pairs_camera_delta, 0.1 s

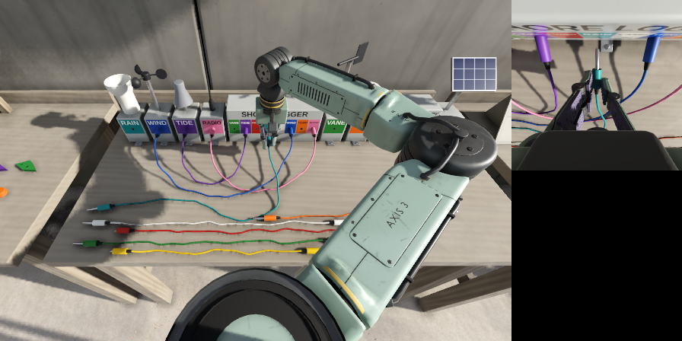R 41 -94 718, 0 57 82, 100 0 0, 13. Base. Head 0 50. Camera 564, 0 -64 -77

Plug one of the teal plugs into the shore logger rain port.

position x=+0 y=-4 z=+2 rotation rx=+0.2 ry=+0.4 rz=-0.3 grip=-13 | base forward=+0 left=+0 turn_left=+0.0
